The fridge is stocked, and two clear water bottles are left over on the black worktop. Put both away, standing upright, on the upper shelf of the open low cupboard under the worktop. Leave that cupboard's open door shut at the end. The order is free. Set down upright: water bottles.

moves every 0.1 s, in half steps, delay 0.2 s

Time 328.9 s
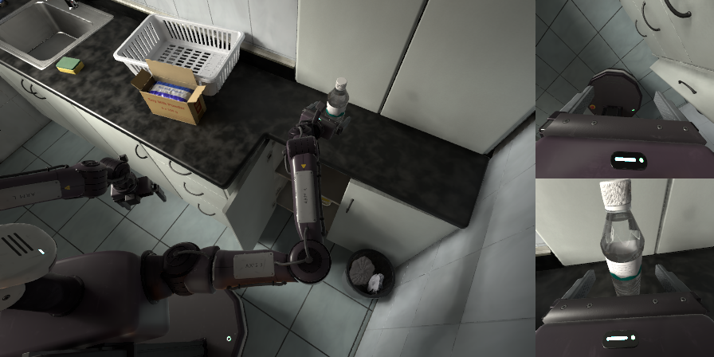C562 R541693413555535576581500442110e509672284 L379724344500600500597500523110e328616293

R511498517502500499460
R509498513500500500460
R504496507500500500460
R502496499500500500460
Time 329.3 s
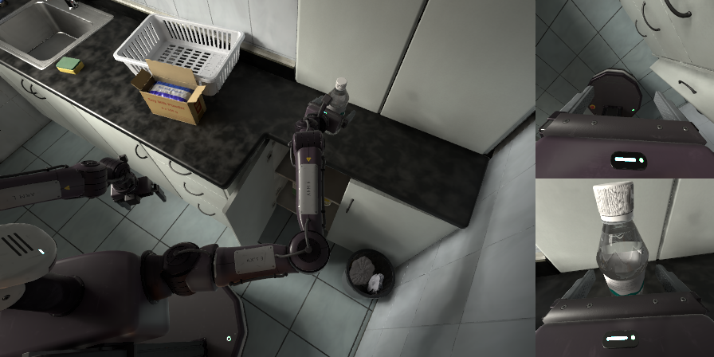C562 R544693418555534576581500442099e509674288 L379724344500600500597500523110e328616293

R498496497500500500469
hold
hold
hold
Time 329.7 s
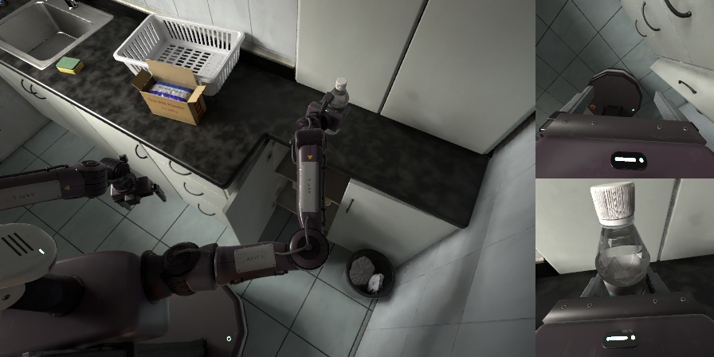C562 R545693418555535576581500441059e509674288 L379724344500600500597500523110e328616293

hold
hold
R499490498
R499484498
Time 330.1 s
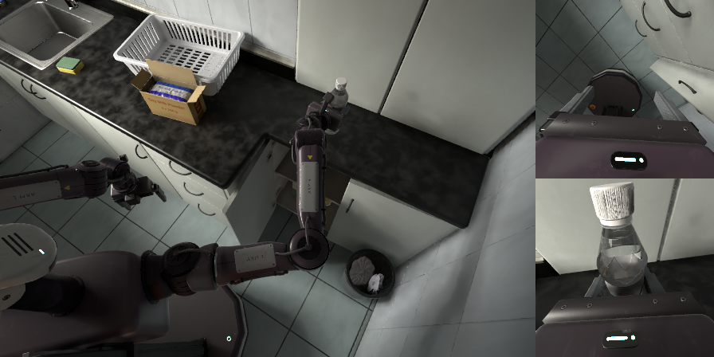C562 R545693418555535576581500441058e509674288 L379724344500600500597500523110e328616293

R498470497502500499500
R497460495
R497460495
R498472497
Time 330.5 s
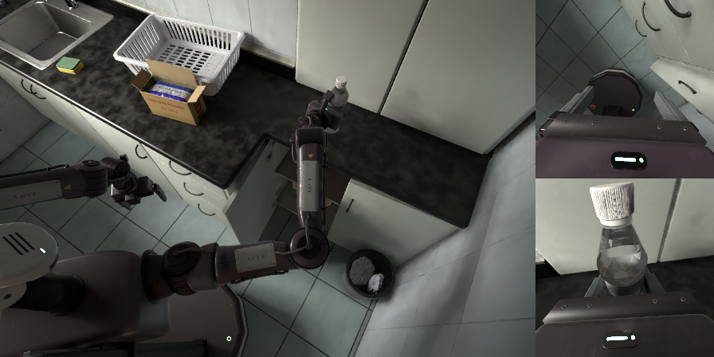C562 R545689419555535576581500442058e509674289 L380724344500600500597500523110e328616293

hold
hold
hold
hold
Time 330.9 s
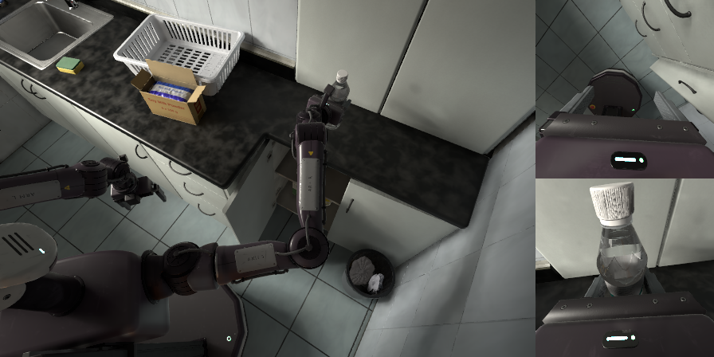C562 R545686419555535576581500442058e508675290 L380724344500600500597500523110e328616293

hold
R494494487
R489494473
R481492453
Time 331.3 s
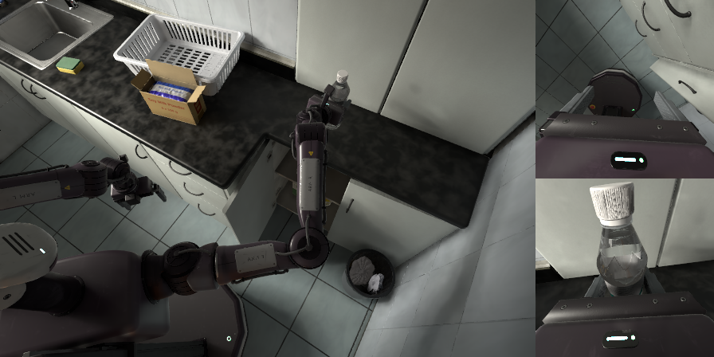C562 R544686418555535576581500442058e509674289 L380724344500600500597500523110e328616293

R473490434
R466490417
R461492406e492486416
R460492400e487492412
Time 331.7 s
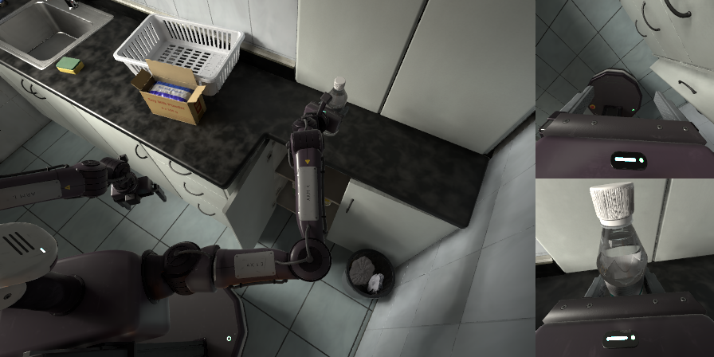C562 R539685405555534576581500442058e508670275 L379724344500600500597500523110e328616293

R460494400
R461496401
R461500401502498499500
R463516412
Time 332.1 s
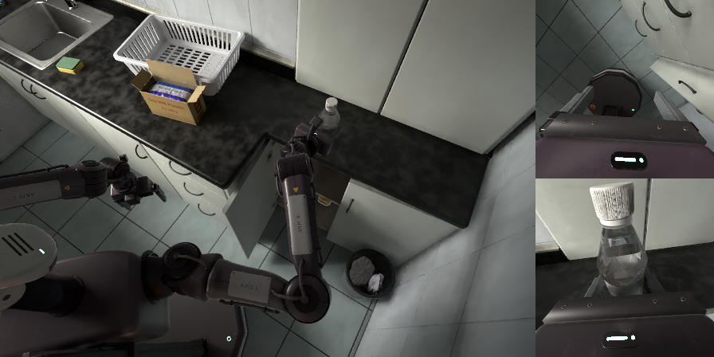C562 R531685386555534576581500442058e504668255 L379724344500600500597500523110e328616293

R469536425
R480560448
R489580469
R494594487
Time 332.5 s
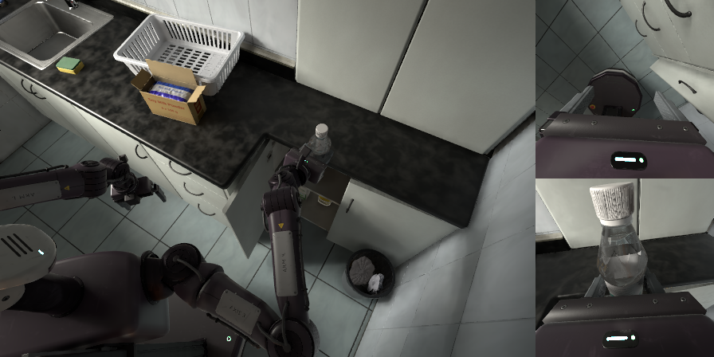C562 R524693367554533577582500442058e495671237 L379724344500600500597500523110e328616293

R497600495
R498600497500498500500
R498600497e516514521
R499600496500498500500e524504539
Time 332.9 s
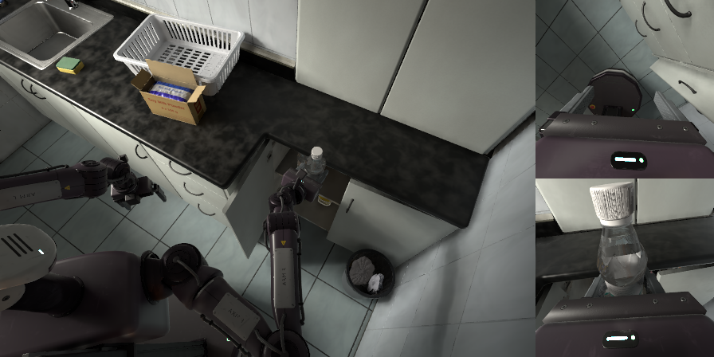C562 R524716366554534577582500443058e495673236 L380724344500600500597500523110e328616293

R498602497e535492556
R497602495500498500500
R498600497500498500500
R499598498500498500500
